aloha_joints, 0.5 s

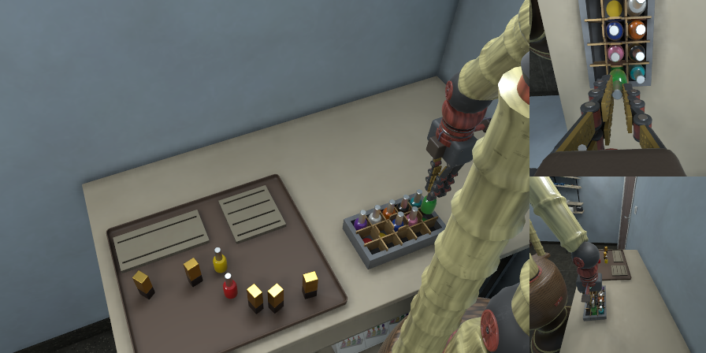R joints 2 -1 36 111 1 33 -114, 458 -15 146, 0 1 -100, 93 36 0, 12. Torso joints 254. Base. Camera -234 344 1011, 65 2 -76, -1 -100 -3
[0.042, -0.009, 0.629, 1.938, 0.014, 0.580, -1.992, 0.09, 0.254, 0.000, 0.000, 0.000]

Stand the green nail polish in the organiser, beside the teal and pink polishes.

[0.040, 0.063, 0.687, 1.915, 0.017, 0.473, -1.992, 0.06, 0.254, 0.000, 0.000, 0.000]
